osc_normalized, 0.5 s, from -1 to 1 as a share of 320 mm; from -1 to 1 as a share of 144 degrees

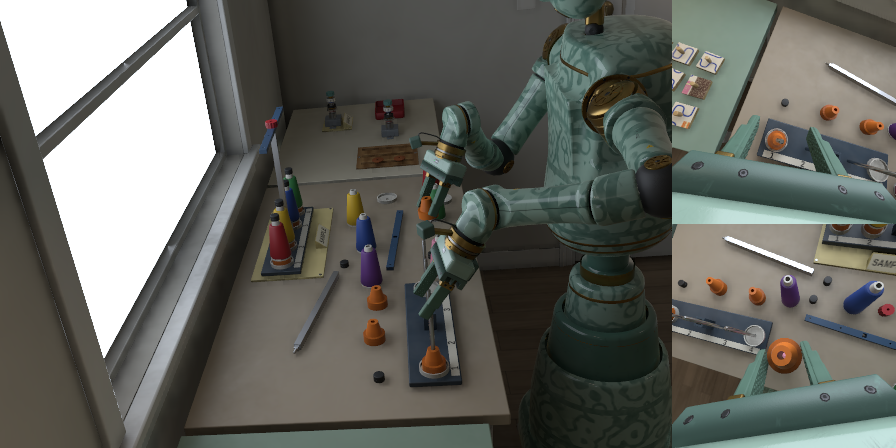R 423 51 171, 41 22 -88, 45 -89 -2, 45. L 447 447 175, 57 6 -82, 10 -100 -1, 66. Base. Camera 449 1618 936, 11 -89 -45, -99 -7 -11

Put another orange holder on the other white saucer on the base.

[-0.077, 0.216, 0.056, 0.004, -0.023, 0.069, 0.31, 0.000, 0.000, 0.000, 0.000, 0.000, 0.000, -0.20, 0.000, 0.000, 0.000]
